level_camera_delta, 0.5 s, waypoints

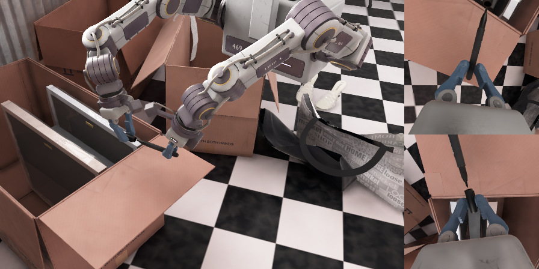R -169 587 725, 23 96 -12, -44 0 -90, 13. L -53 586 668, -36 91 18, 44 0 90, 10. Camera 1106, 2 63 78, 100 -4 0

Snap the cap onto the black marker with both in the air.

R514500493500500500487 L486500507500500500490
